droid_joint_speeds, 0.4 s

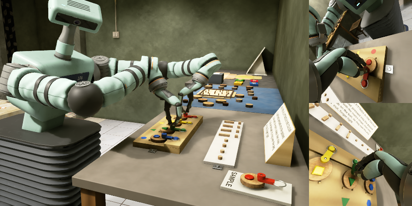R joints 99 37 -59 100 101 -138 145, 599 -40 853, 0 -1 -100, 94 -35 0, 4, tips 13 31 104, 20 48 106, 6 48 106. L joints 98 46 -55 62 163 -128 -42, 600 130 854, 0 0 -100, 66 75 0, 5, tips 13 -31 104, 20 -48 106, 5 -48 106. Torso joints 91. Base. Camera 852 -848 1118, -36 91 -23, 93 37 1

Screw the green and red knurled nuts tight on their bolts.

[-0.57, 0.06, 0.72, 0.24, -0.64, 0.84, -2.17, 0.94, 0.000, 0.000, 0.000, 0.000, 0.000, 0.000, -0.001, -0.008, -0.004, -0.36, 0.41, 0.31, 0.82, -0.94, 1.22, 0.85, 0.94, 0.000, 0.000, 0.000, 0.000, 0.000, 0.000, 0.000, 0.016, -0.009, 0.001, 0.000, 0.000, 0.000]
